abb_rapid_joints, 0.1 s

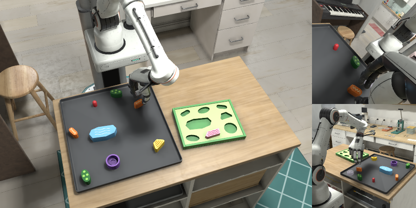R joints -9 30 87 -49 125 129, 507 31 951, 0 -1 -100, -95 -30 0, 30, tips 21 41 177, 33 92 178, 9 93 178, -14 57 94, -30 55 84. Torso joints 475. Base. Camera 1370 -208 2040, -58 21 -79, 33 94 0
MoveAbsJ [-9.0,30.1,87.0,-49.4,124.9,128.6], vmax, fine, tool0;
g_MoveTo 30.5;
Set_thumb [21.0,40.8,176.9];
Set_index [33.4,92.1,178.2];
Set_middle [8.9,93.0,178.4];
Set_ring [-13.9,57.2,93.7];
Set_little [-30.1,55.3,84.4];
Set_torso [475.0];
Set_base [0.0,0.0,0.0];

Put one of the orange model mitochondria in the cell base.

MoveAbsJ [-8.8,29.9,89.8,-47.3,121.5,130.6], vmax, fine, tool0;
Set_thumb [21.1,40.1,176.6];
Set_index [33.5,91.7,177.8];
Set_middle [8.9,93.2,178.1];
Set_ring [-13.9,57.5,93.6];
Set_little [-29.6,55.0,83.7];
